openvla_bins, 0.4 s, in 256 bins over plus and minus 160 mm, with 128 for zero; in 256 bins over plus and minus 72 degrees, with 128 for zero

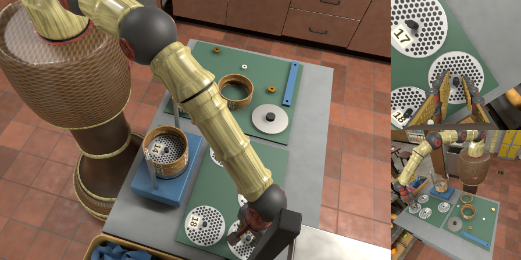R 152 304 903, 0 54 84, 63 65 -43, 25. Base. Camera 959, 0 -54 -84

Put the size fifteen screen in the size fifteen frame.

128 128 128 128 128 128 0 128 128 128
